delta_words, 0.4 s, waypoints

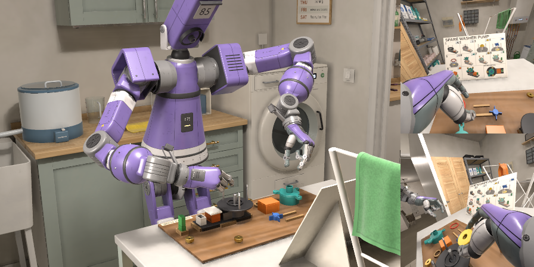R 54 512 1416, 50 58 64, 85 -22 -47, 24, tips 15 19 124, 15 73 126, 6 44 65, -10 42 58. L 291 499 1548, -33 88 -33, -71 0 70, 19, tips 15 -23 124, 15 -70 125, 6 -44 74, -10 -40 66. Base. Camera 665, -1 24 97, 100 3 0

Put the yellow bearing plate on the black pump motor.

R left 9 near 29 tipnear 23 ccw 11 tipright 2 close 15t501508499i501492499m500501500r500500500 L up 1 close 1t500500501i500500500m500500500r500500500
